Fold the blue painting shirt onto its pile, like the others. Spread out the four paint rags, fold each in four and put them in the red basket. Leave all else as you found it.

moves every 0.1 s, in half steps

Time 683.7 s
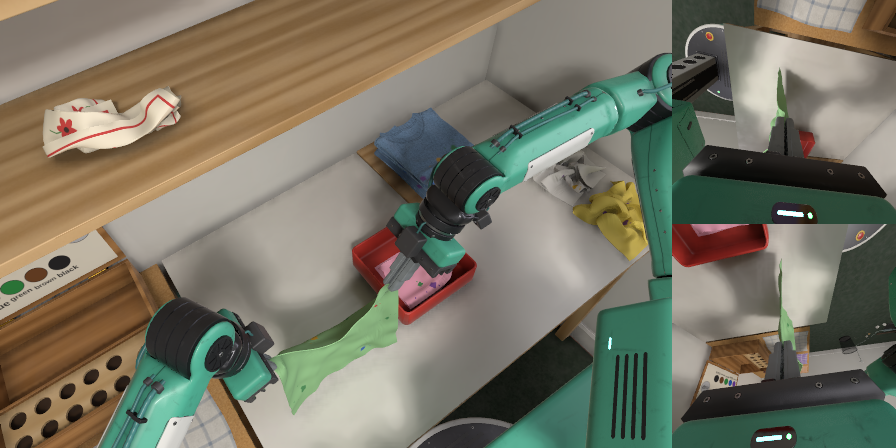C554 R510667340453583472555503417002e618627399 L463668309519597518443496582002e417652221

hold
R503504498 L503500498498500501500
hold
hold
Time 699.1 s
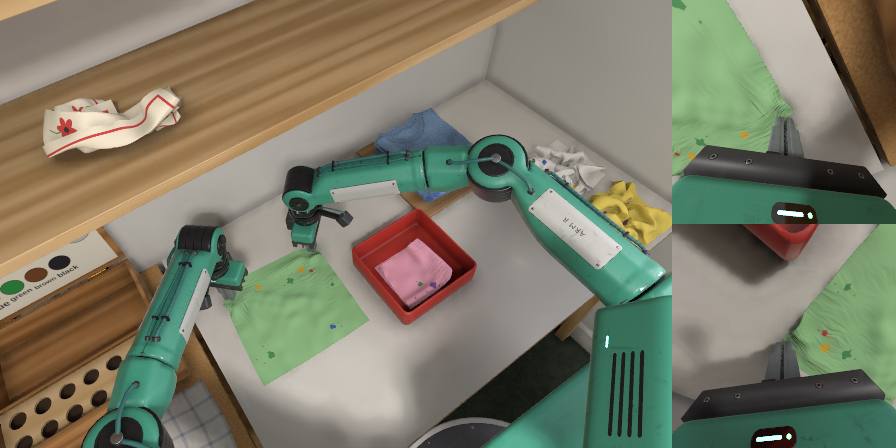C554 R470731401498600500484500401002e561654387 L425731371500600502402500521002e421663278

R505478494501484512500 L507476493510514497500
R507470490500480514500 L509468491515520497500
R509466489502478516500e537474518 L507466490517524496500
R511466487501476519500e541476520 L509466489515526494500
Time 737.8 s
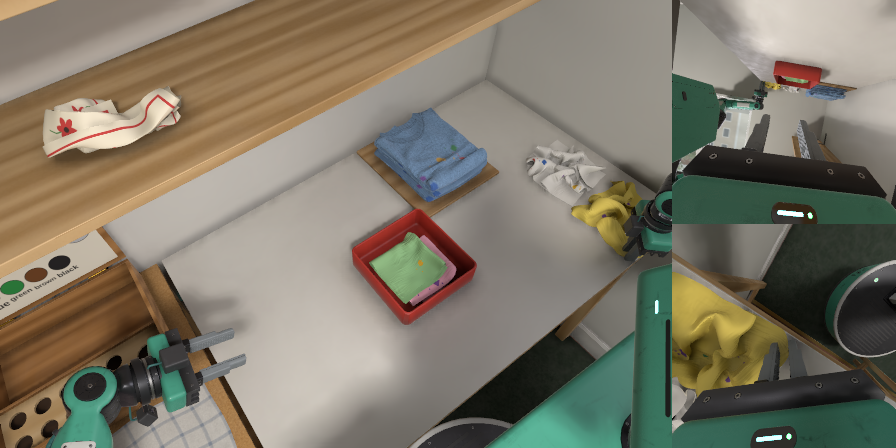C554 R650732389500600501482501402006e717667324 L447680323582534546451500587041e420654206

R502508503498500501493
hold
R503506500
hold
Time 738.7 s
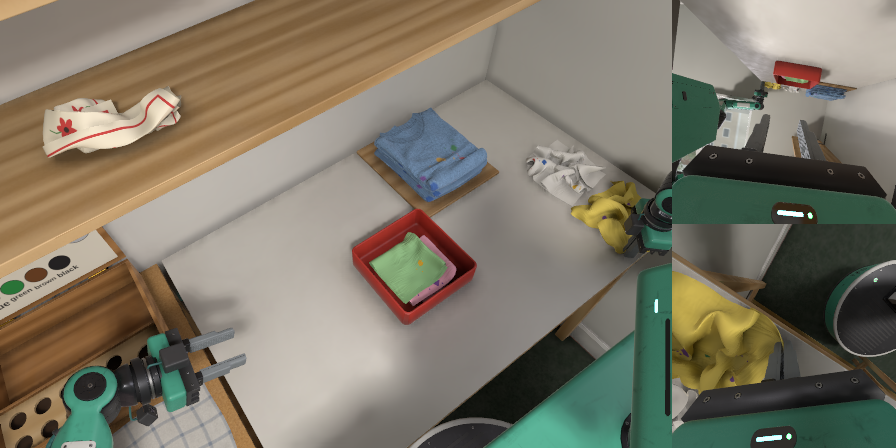C554 R650732390500600500482500402002e717667325 L447680323582534546451500587041e420654206

R501478502e498504501
R502460506e498502504
R500446507e497500510
R497436510e496500515
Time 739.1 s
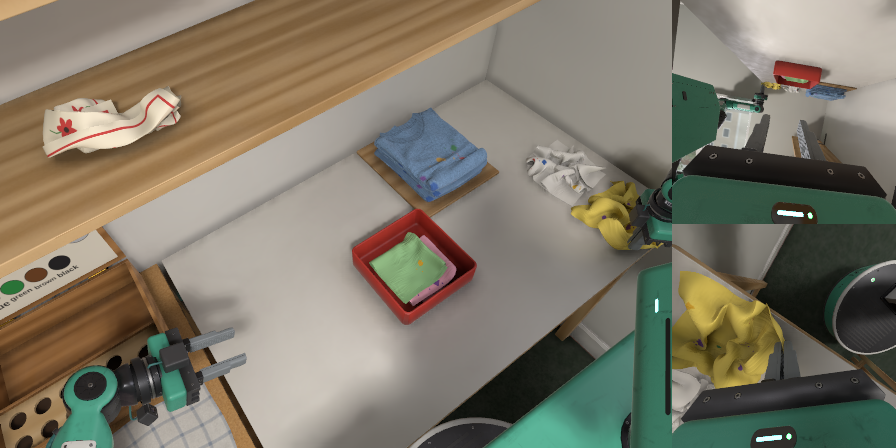C554 R650724391500600500482500402002e717668325 L447680323582534546451500587041e420654206

R495432511e497498520
R492432513498502501500e495496528
R490434514498504501500e494494533
R487432516500506503500e494490536
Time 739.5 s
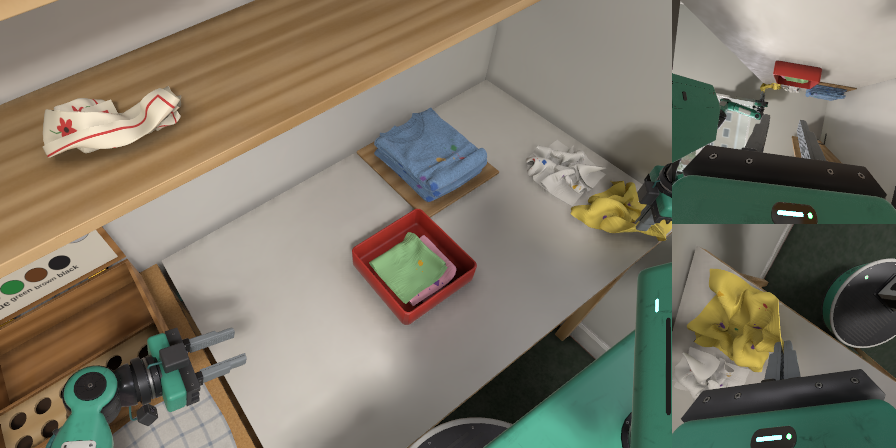C554 R649711394499600500481500402002e716667330 L447680323582534546451500587041e420654206

R483434517498506504500e491488543
R481434518498506504500e491484546
R479436519500506503500e487478551
R478436521500506503500e485478552
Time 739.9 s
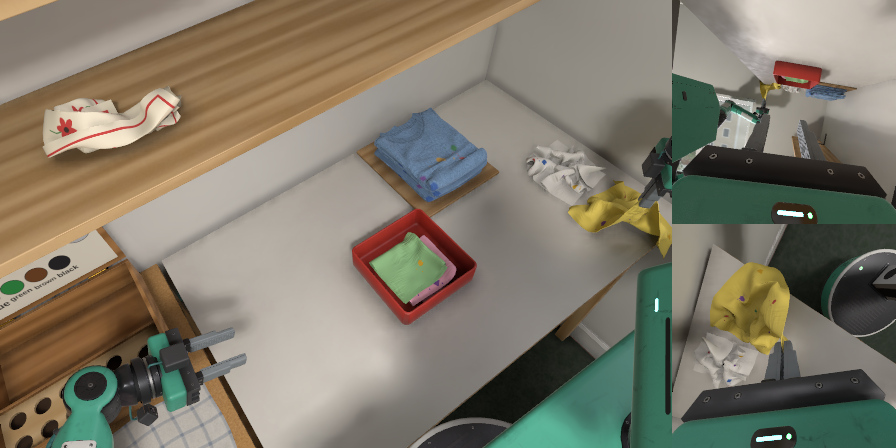C554 R644694398497600499476498403002e714664339 L447680323582534546451500587041e420654206

R476436522498506504500
R476436522498508504500
R477438519500508503500
R476438517500508503500
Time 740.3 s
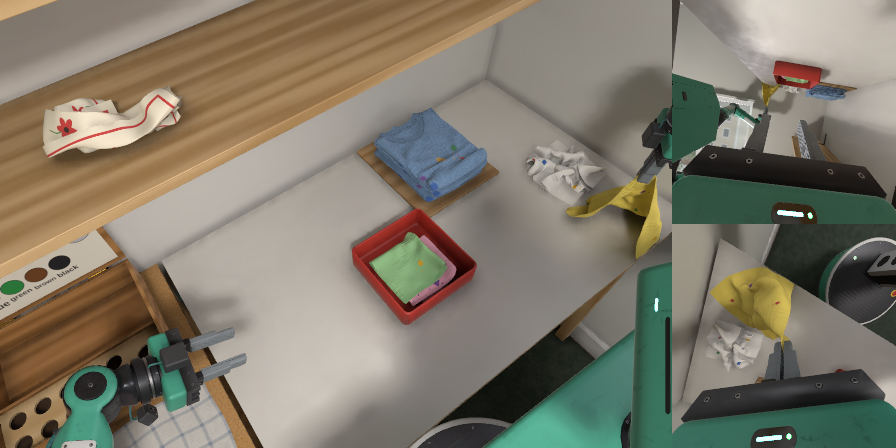C554 R639680403494600498471497404002e710658349 L447680323582534546451500587041e420654206

R473438517500508503500
R469438515500510503500
R466438511500512503500
R461438508500512503500
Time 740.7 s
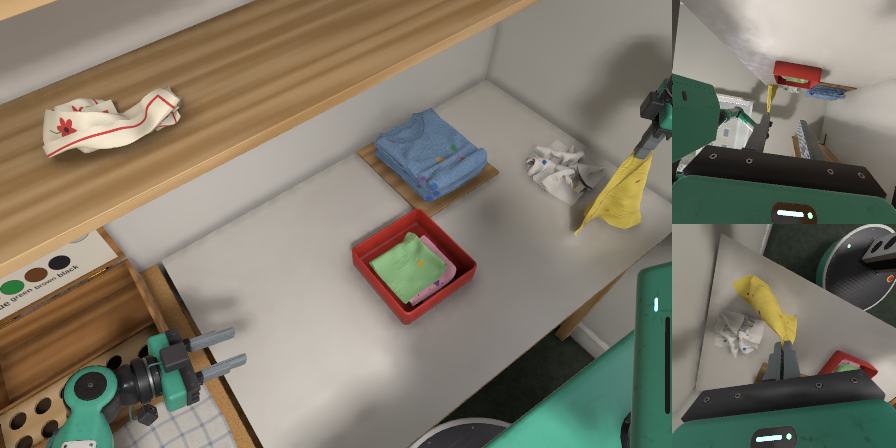C554 R632666407492600498464495407002e706651359 L447680323582534546451500587041e420654206

R457438506500512503500
R453438503500512500500
R452440502500512500500
R451444500500512503500
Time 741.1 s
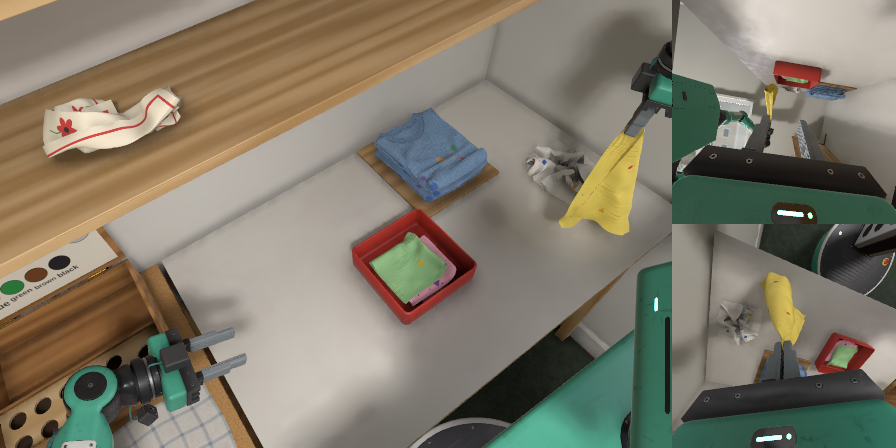C554 R622653408491600499456495410002e699642369 L447680323582534546451500587041e420654206

R452448497500512503500
R452454495500512503500e466454531
R451458490500512500500e466454529
R452460487500514497500e464452528
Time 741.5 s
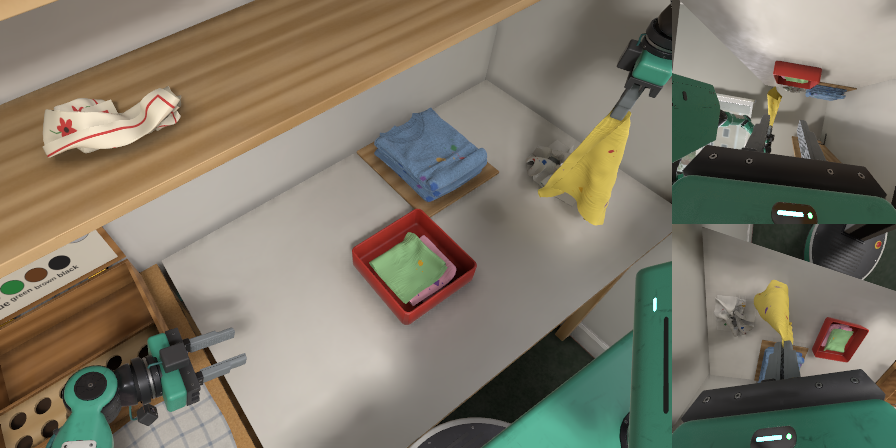C554 R613643408490599499449494414002e692633375 L447680323582534546451500587041e420654206

R448462485499514496500e458450530
R445466480499514496500e454446528
R442468477499514496500e451448527
R440468474499514496500
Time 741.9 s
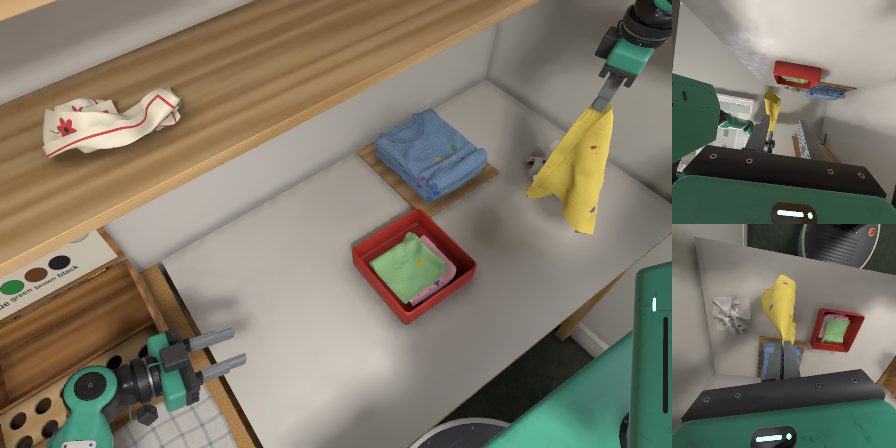C554 R599634404494600500439496421002e683623381 L447680323582534546451500587041e420654206

R438470471499514496500
R436474469499516496500
R435478467499516496500
R437486466499514496500e442450514
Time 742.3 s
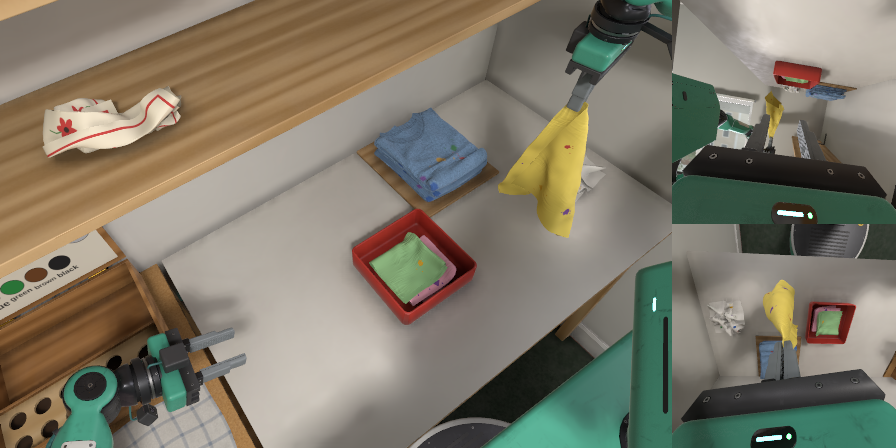C554 R585628398498600500430499428002e671612386 L447680323582534546451500587041e420654206

R441490466498514494500e444452510
R445494463498512494500e441456510
R443498462498510494500e438460509
R443500462498510494500e437462508
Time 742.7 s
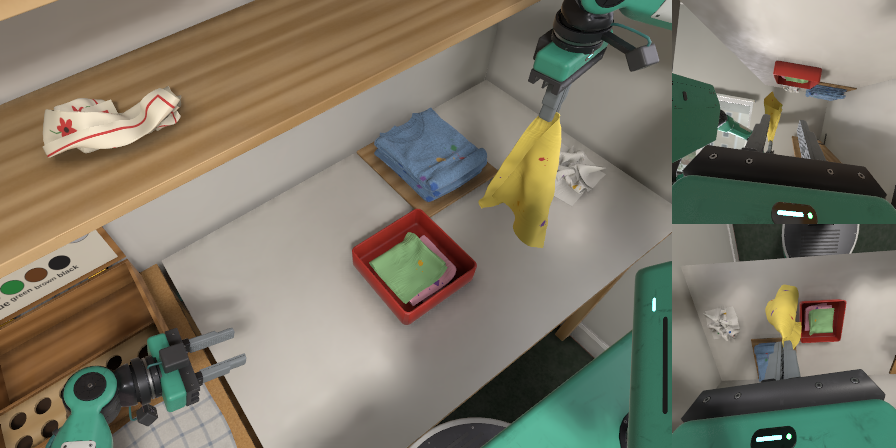C554 R572626390503600499424502435002e659603388 L447680323582534546451500587041e420654206

R442498460497510492500e433462506
R442498460497510492500e432464504
R442498460498508494500e432464501
R444500459498508494500e433466499
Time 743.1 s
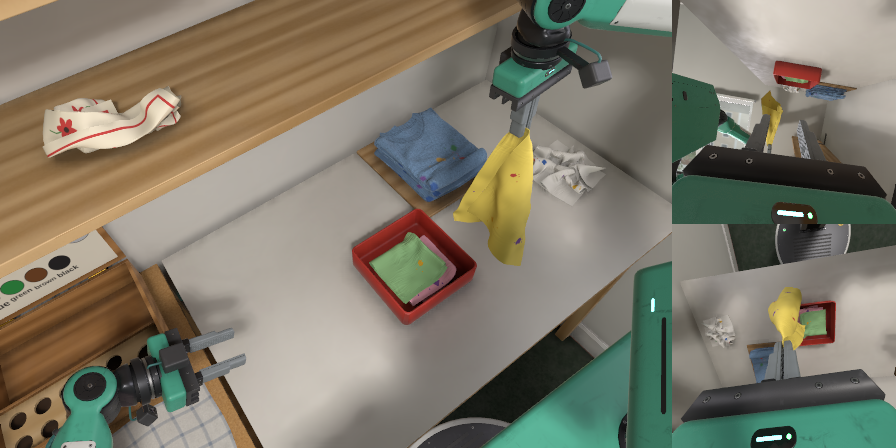C554 R559626382508600497420505440002e645595389 L447680323582534546451500587041e420654206

R444500459495510493500e429468496
R441500458495510493500
R441500458498510494500
R444502459498510494500
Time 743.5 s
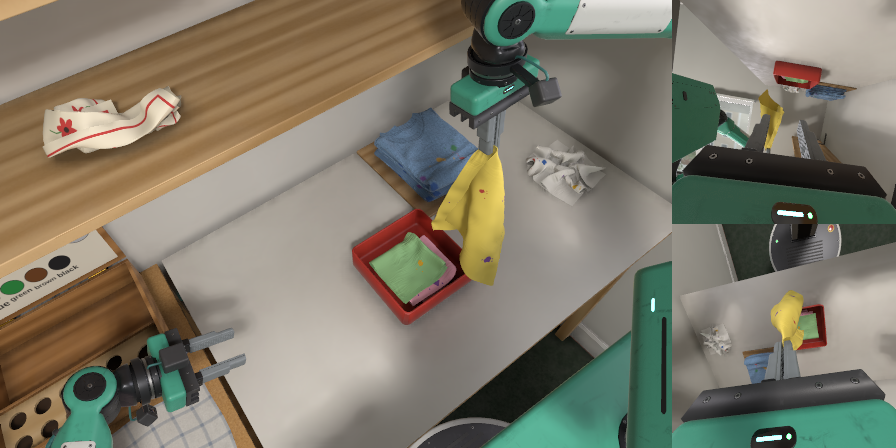C554 R547625374513599494417508445002e630589388 L447681323582534546451500587041e420654206

R444500459497508492500
R444502459495506493500e425478484
R443504462495506493500e427480480
R443504462495506493500
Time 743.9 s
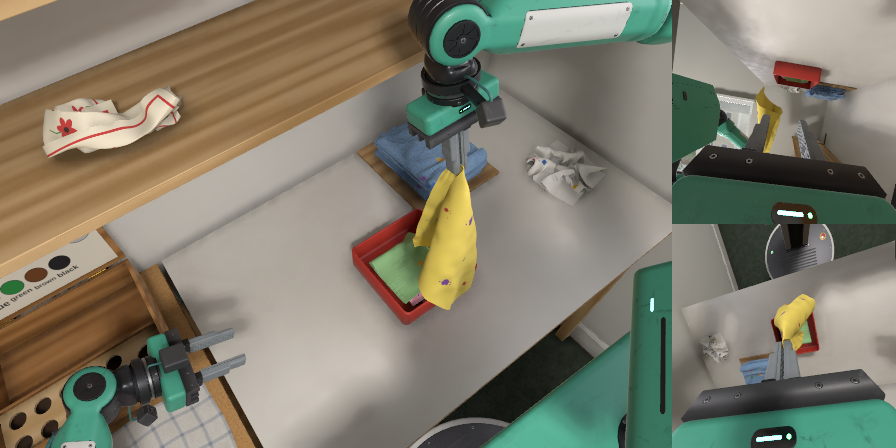C554 R533626365519598491414512450002e614585385 L447681323582534546451500587041e420654206

R443506462497504492500
R443510462497504492500
R445512460495504493500
R445512460495504493500e425498477
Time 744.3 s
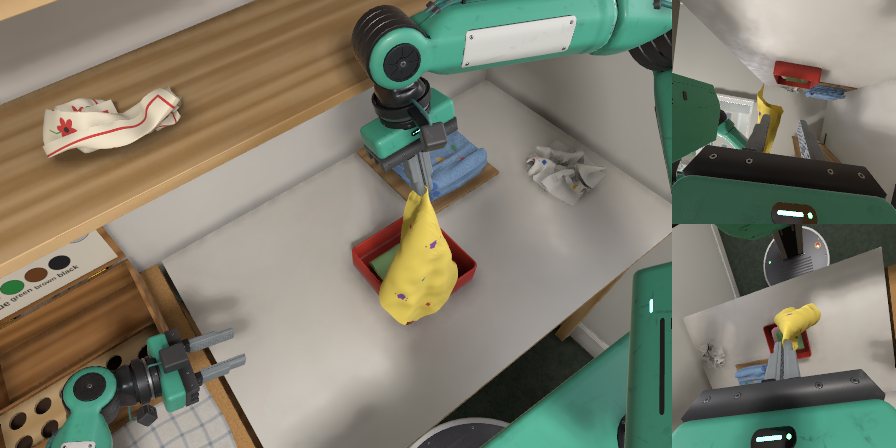C554 R520627356524596487413515452002e598584381 L447681323582534546451500587041e420654206

R445512460495504493500e424500473
R446512462497504492500e427504473
R452512467497502492500e431508475
R463510475497502495500e446508479
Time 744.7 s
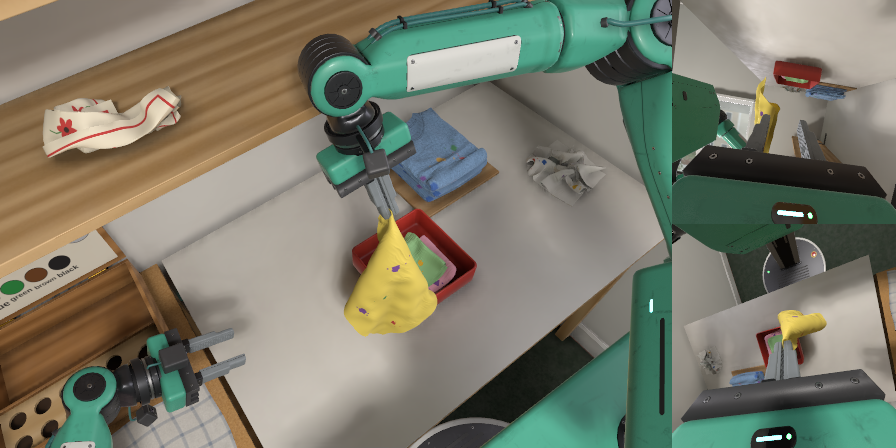C554 R508629349530594484413520454002e584584376 L447680323582534546451500587041e420654206

R475508481498502497500
R490504490
hold
R504502499
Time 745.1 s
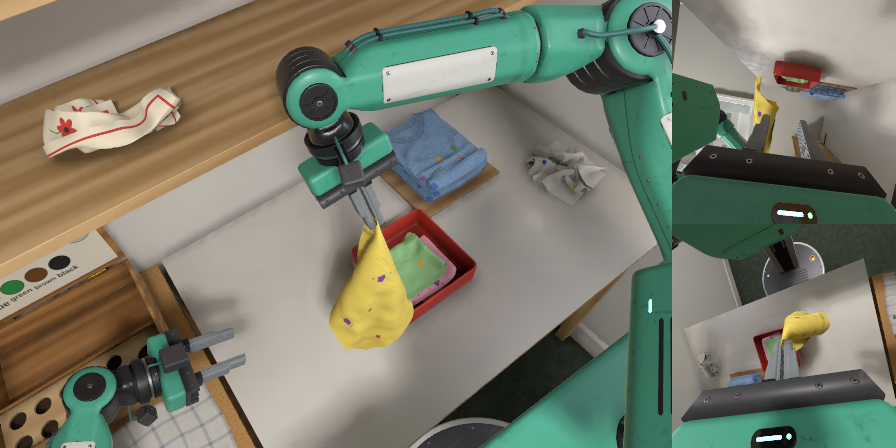C554 R504630346531594483413520454002e579585374 L447680323582534546451500587041e420654206

hold
hold
hold
R506502501
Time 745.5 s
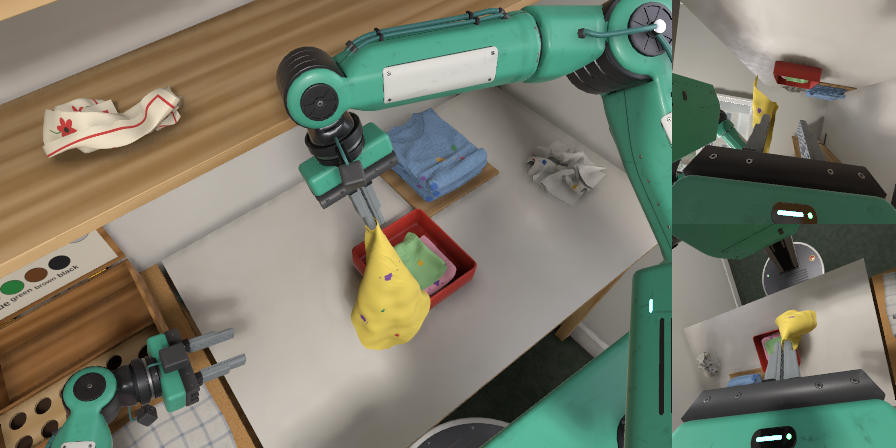C554 R504631346531594483413520454002e579585374 L447680323582534546451500587041e420654206

hold
hold
hold
hold
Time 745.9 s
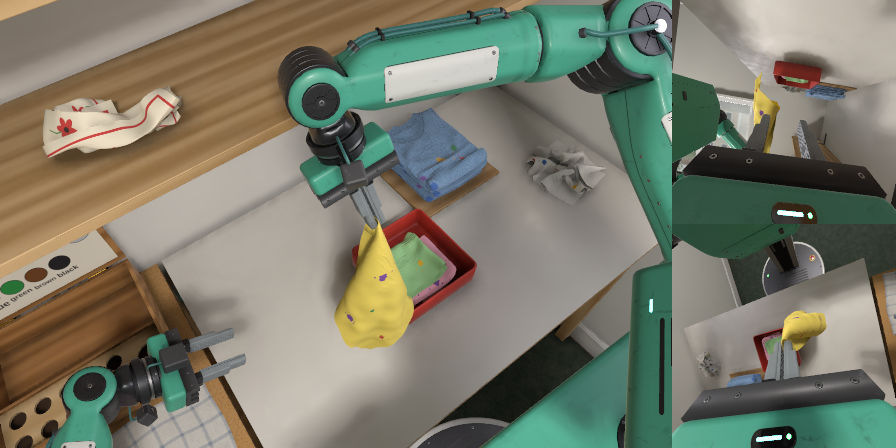C554 R504631346531594483413520454002e579585374 L447680323582534546451500587041e420654206

hold
R504500499
hold
hold
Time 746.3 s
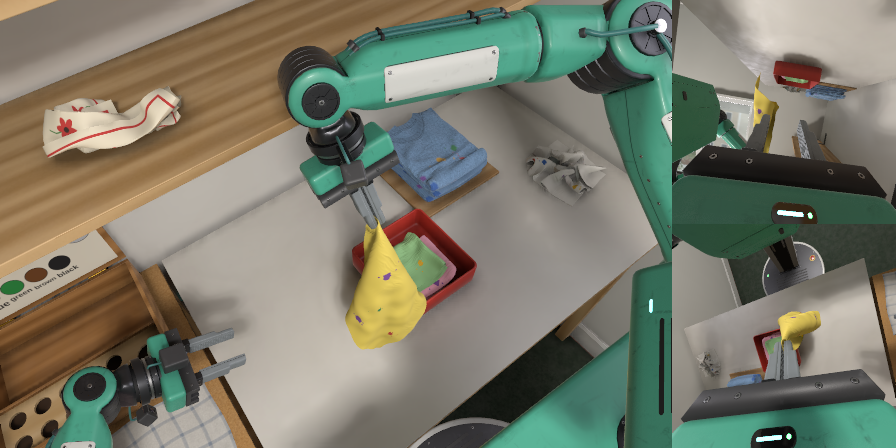C554 R504631346531594483413520454002e579585374 L447680323582534546451500587041e420654206

hold
hold
hold
hold
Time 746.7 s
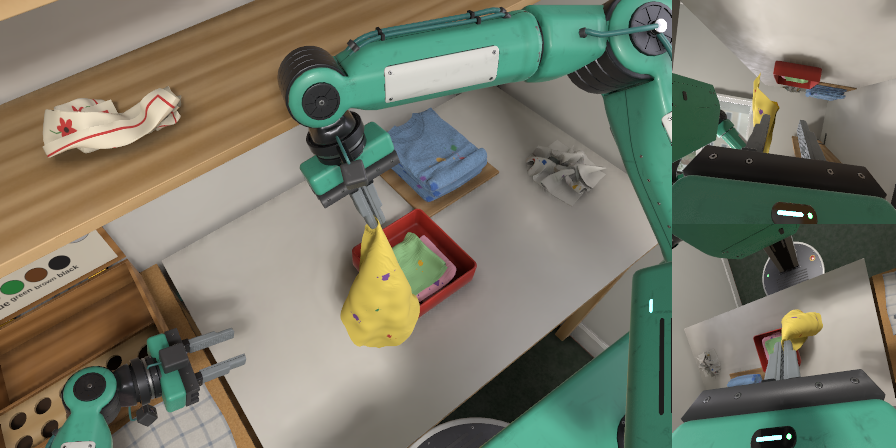C554 R504631346531594483413520454002e579585374 L447680323582534546451500587041e420654206

hold
hold
hold
hold
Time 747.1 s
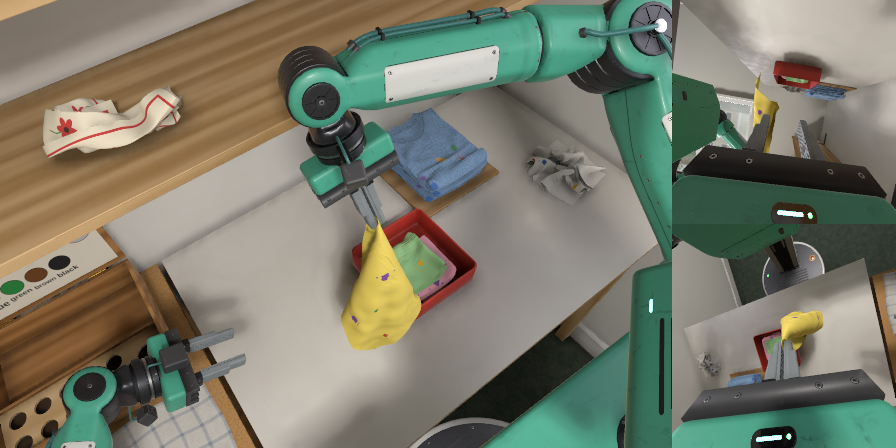C554 R504631346531594483413520454002e579585374 L447680323582534546451500587041e420654206

hold
hold
hold
hold
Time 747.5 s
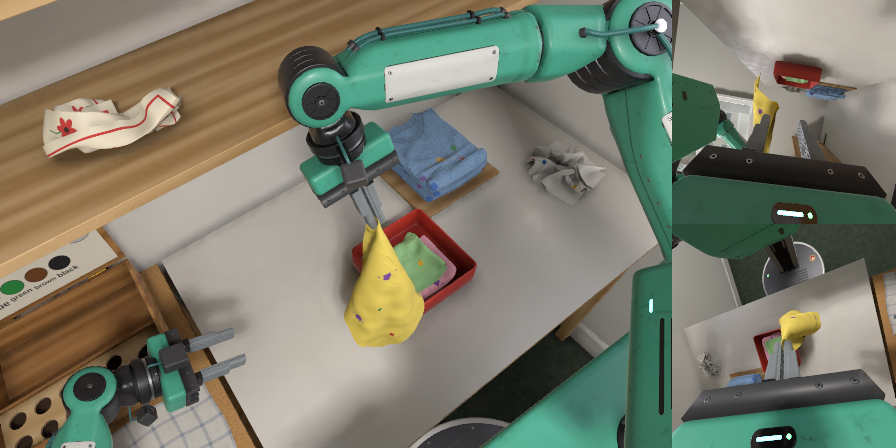C554 R504631346531594483413520454002e579585374 L447680323582534546451500587041e420654206

hold
hold
hold
hold
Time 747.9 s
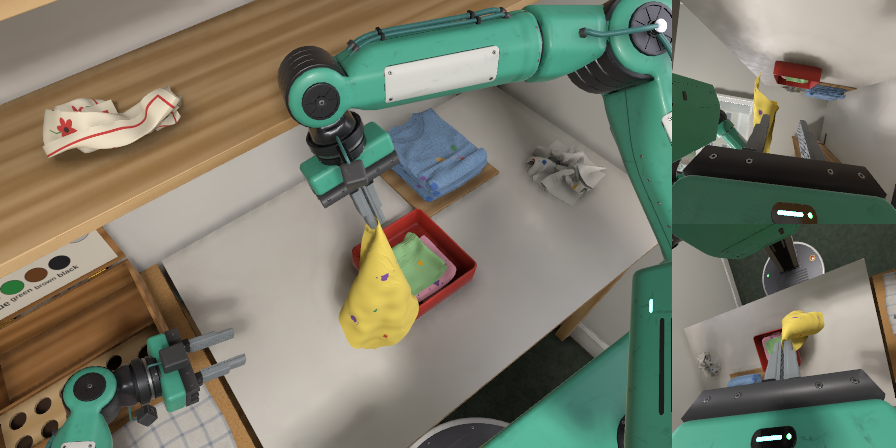C554 R504631346531594483413520454002e579585374 L447680323582534546451500587041e420654206

hold
hold
hold
R504502499500498500500
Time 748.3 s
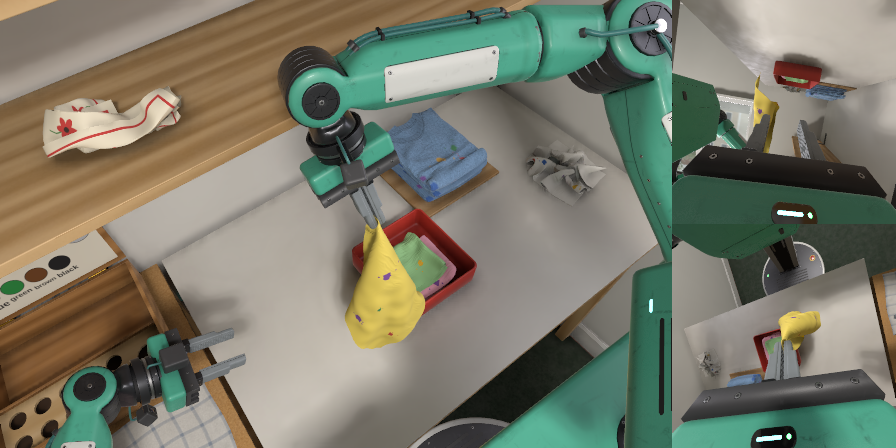C554 R504631346531594483413520454002e579585374 L447680323582534546451500587041e420654206

R502502499500494500500
R500502500500488500500
R500500500500484500500
R501500502500482500500
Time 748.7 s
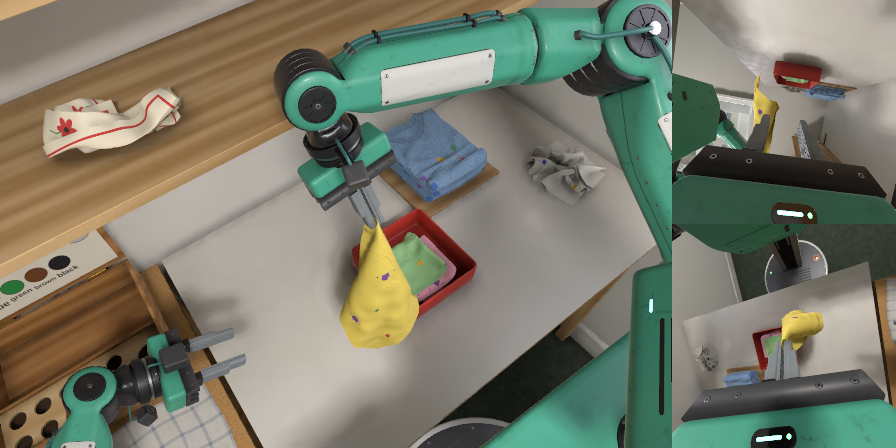C554 R504631346532594485416520449002e578586374 L447680323582534546451500587041e420654206

R501500502500480500500
R500502500500480500500
R500502500500480500500
R500502500501480502500e487500492
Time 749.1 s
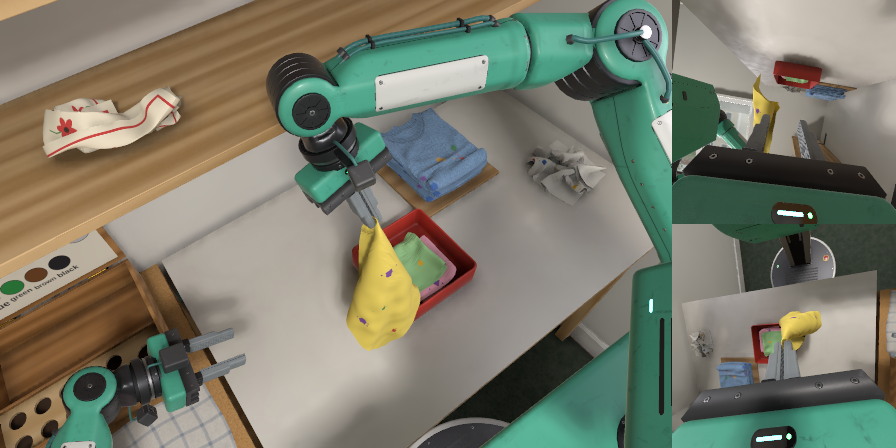C554 R503631347534593489425520438002e576587374 L447680323582534546451500587041e420654206

R500502500501480502500
R501500502500480500500
R500500503500480500500
R500502503500480500500
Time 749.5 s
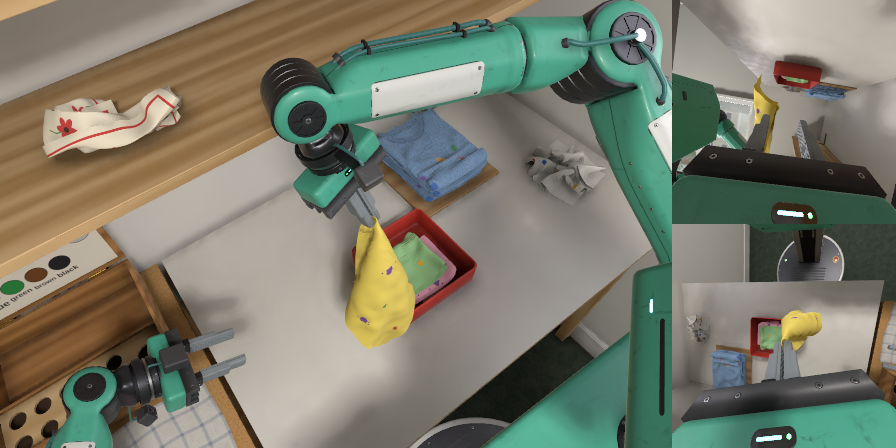C554 R502630347535594495436520426002e574588373 L447680323582534546451500587041e420654206

R500502500500480500500e490500493
R500502500500480500500e493488483
R500500500500478500500e495480476
R500500500500478500500
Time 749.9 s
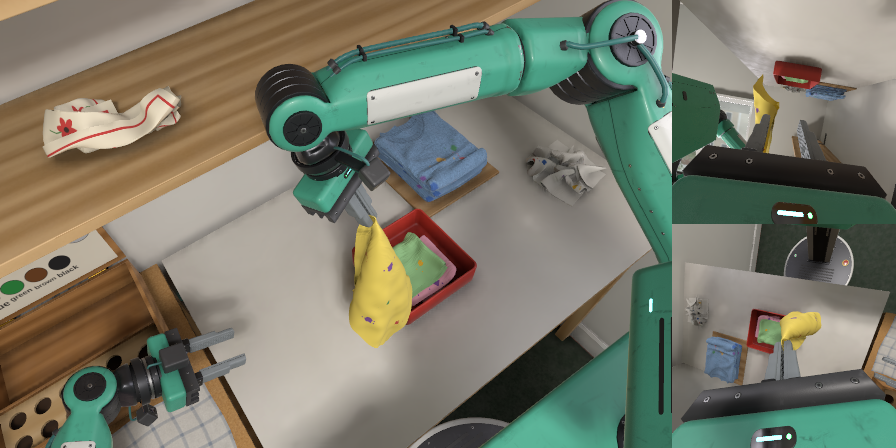C554 R501631348536593500448520417002e573586371 L447681323582534546451500587041e420654206

R500500500501480502500
R500502503501480502500e495490486
R500502503500480500500e498480477
R500500500500480500500
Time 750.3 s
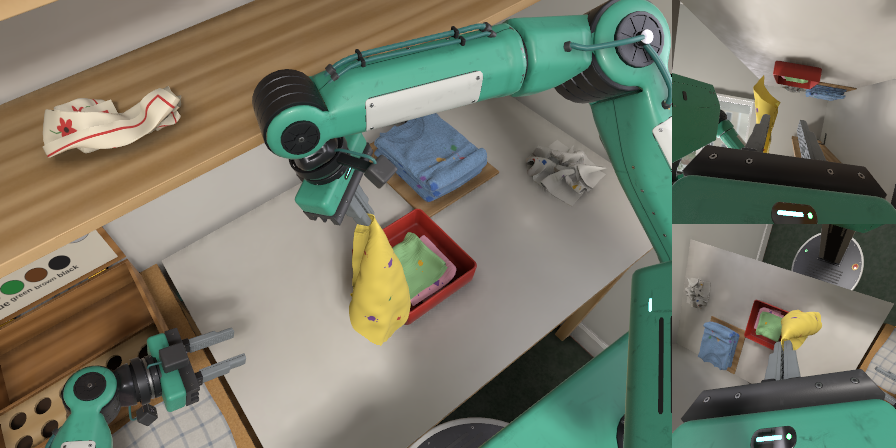C554 R501631348535594506461520410002e573583368 L447681323582534546451500587041e420654206

R499500498500480500500
R500502500500480500500e494500495
R500502503500480500500e498490487
R501502502500480500500e501482480
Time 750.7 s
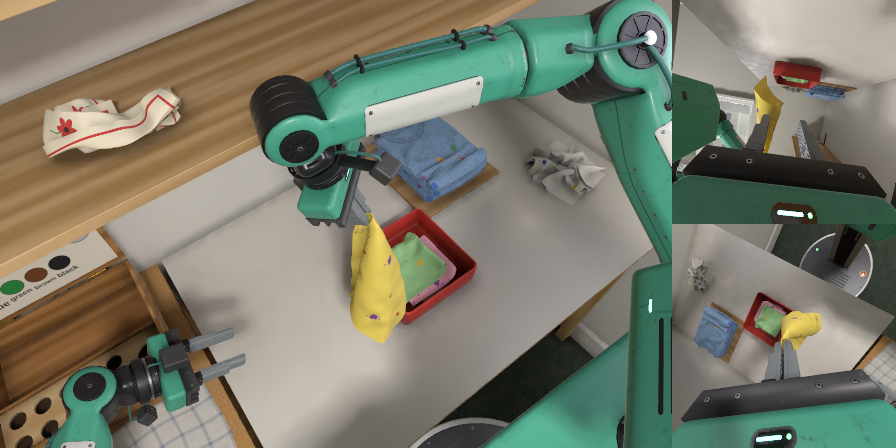C554 R500631349534594511475520405002e572582366 L447681323582534546451500587041e420654206

R502502499500480500500
R500500500501482502500
R500502503500484500500
R501502502500486500500e497500495
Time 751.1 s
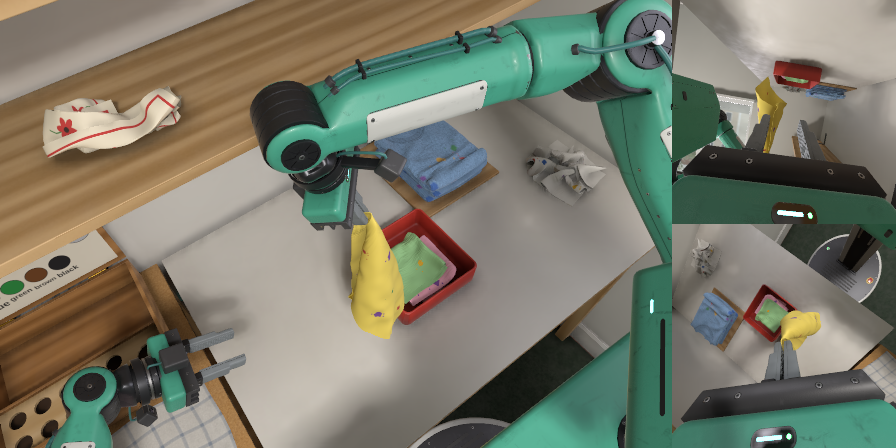C554 R499631349532594516488520403002e573581365 L447680323582534546451500587041e420654206

R502500499500490500500
hold
hold
hold
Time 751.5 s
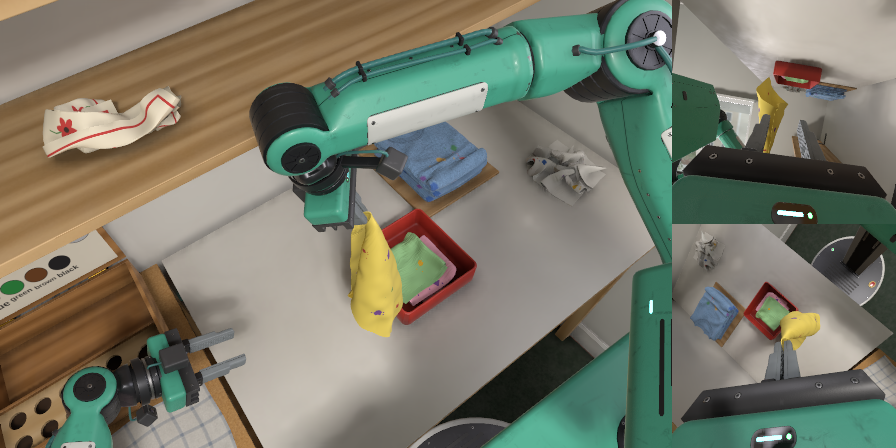C554 R499630349531593517492520402002e573581364 L447680323582534546451500587041e420654206

hold
R504502499
hold
hold
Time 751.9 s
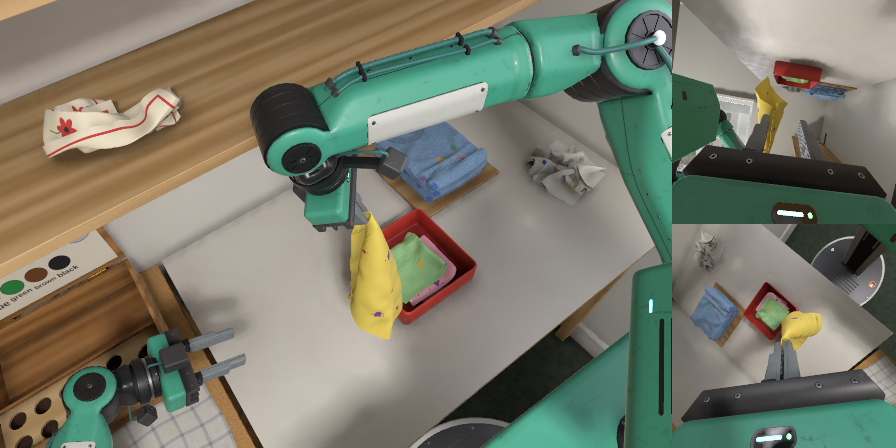C554 R499631349531593517492520402002e573581364 L447680323582534546451500587041e420654206

hold
hold
hold
hold
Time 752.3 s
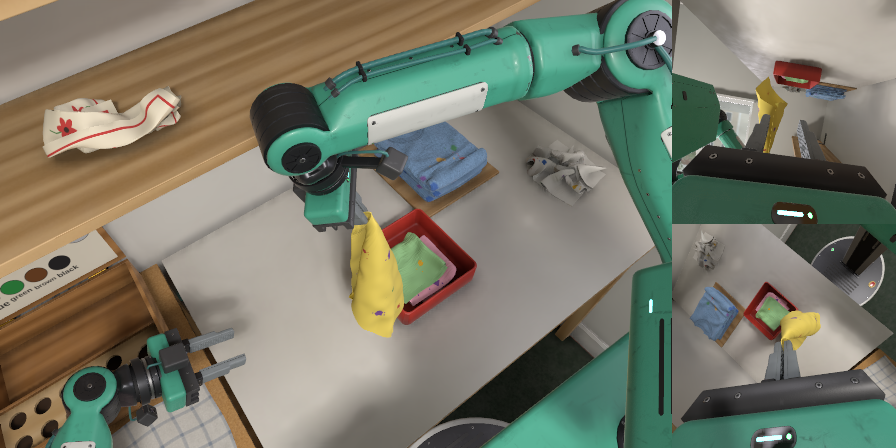C554 R499631349531593517492520402002e573581364 L447680323582534546451500587041e420654206

hold
hold
L514502500502498499497
L529504499502496496500
L546508502504494495500
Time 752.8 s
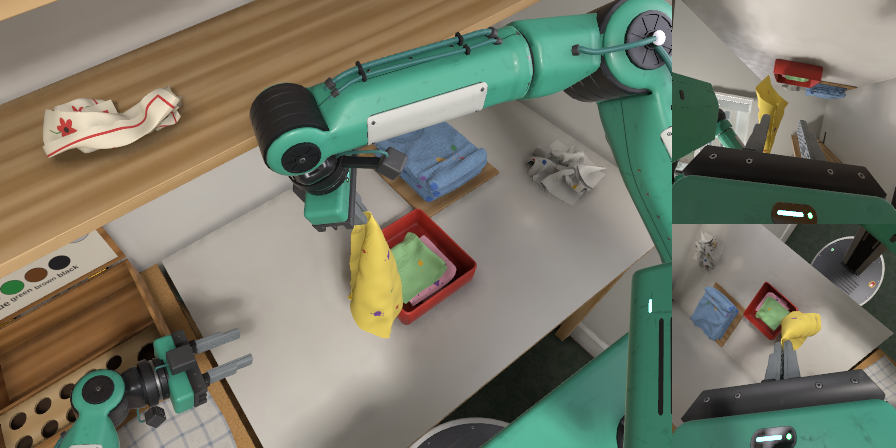C554 R499631349531593517492520402002e573581364 L451681323582532548449500586041e421654205

L558510503505492494500
L566510507506490491496
L569510510507490490492
L566512514507490490500
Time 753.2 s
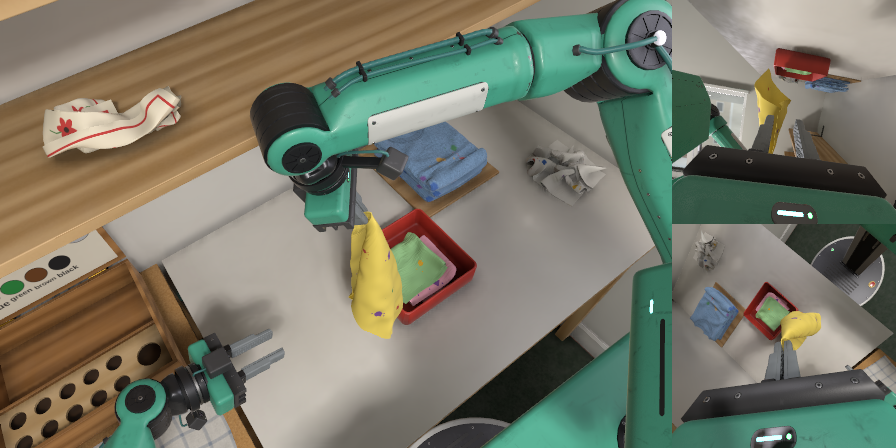C554 R499631349531593517492520402002e573581364 L464683325580524555443499582030e422654203

L566512517506488491500
L563512524506488491500
L561514528507490490495e495536518
L558514530509490491500e496544522
